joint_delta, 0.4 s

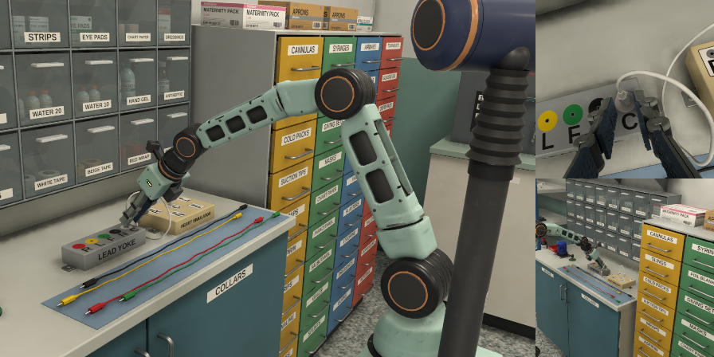R joints 2 25 9 94 -15 22 14, 711 56 954, 64 3 -76, 6 -100 1, 23. Torso joints 219. Base. Camera -213 887 1431, 52 -80 -29, -83 -56 6

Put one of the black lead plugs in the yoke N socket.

R572377557563613552448499 B500500500
